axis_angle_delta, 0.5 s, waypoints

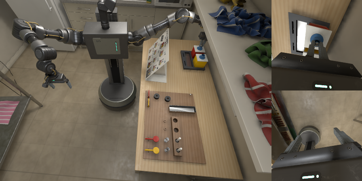R 511 -301 153, 0 0 -100, 0 -100 0, 110. L 57 865 153, 0 0 -100, 9 100 0, 14. Base. Camera 1072 196 949, -54 4 -84, 3 100 2

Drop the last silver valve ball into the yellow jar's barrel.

right position: 0.0 0.0 0.0
left position: 0.1 0.0 0.2; rotation: 0.77 -0.64 -0.05 0.2; gripper: 2.6
base: 0.0 0.0 0.0
